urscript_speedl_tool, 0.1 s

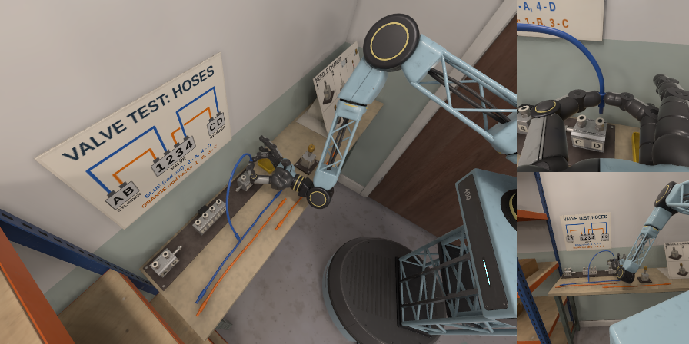R -21 690 533, -86 -1 50, 50 -1 86, 3, tips 0 -15 158, 30 94 177, 0 11 160, -30 93 176. Camera 831, 1 82 57, 100 -1 0

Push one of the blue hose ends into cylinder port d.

speedl(in_tool([-0.004, -0.002, 0.004, 0.00, 0.00, 0.00]), a=5)
rq_move(255)
set_thumb([0.000, -0.010, 0.010])
set_index([0.000, 0.000, 0.000])
set_middle([0.000, 0.025, 0.025])
set_ring([0.000, 0.000, 0.000])
